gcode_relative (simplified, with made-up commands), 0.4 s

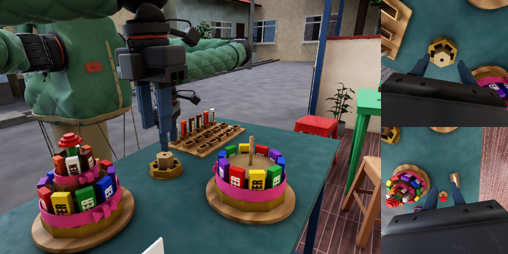R 792 -352 267, 1 1 -100, 100 -5 1, 32. L 613 -125 106, 0 0 -100, 35 -94 0, 68. Base. Camera 1057 -617 391, -56 76 -34, 81 58 -4

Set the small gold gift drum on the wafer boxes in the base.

T1 G91 G1 X0.3 Y0.1 Z-0.2
T2 G91 G1 X-14.8 Y-2.0 Z-19.4 A0.2 B0.2 C4.1 S68.0
